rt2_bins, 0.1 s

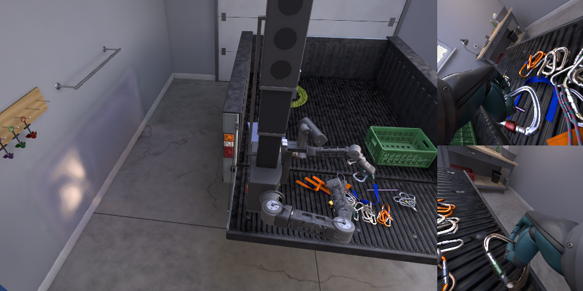R 510 -29 140, 16 7 -99, 59 -81 4, 0, tips 17 34 106, 19 53 108, 7 45 63, -10 43 56. L 702 298 148, 21 11 -97, -80 58 -11, 0, tips 18 -36 105, 19 -55 107, 6 -44 63, -10 -42 56. Base. Camera -95 -1114 1517, -11 76 -64, 99 14 -1

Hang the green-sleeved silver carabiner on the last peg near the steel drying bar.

0 134 119 144 132 118 129 255 128 128 128 128 128 128 128 128 128 128 128 128 123 118 143 134 116 124 254 128 128 128 128 128 128 128 128 128 128 128 128 128 128 128
